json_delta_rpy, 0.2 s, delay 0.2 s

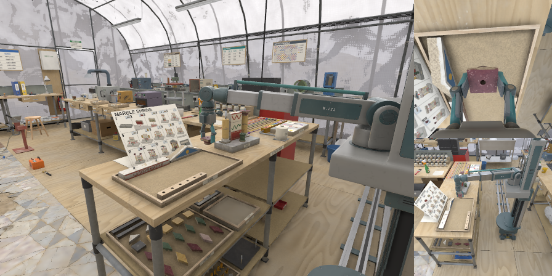R 700 266 983, 0 0 -100, -100 0 0, 53. Base. Camera -16 1086 1294, 64 -72 -27, -75 -66 0

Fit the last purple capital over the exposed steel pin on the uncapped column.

{"arm": {"position": {"x": 11.0, "y": -36.2, "z": 26.9}, "rotation": {"roll": -0.1, "pitch": -0.3, "yaw": -0.8}, "grip": 0.45}}
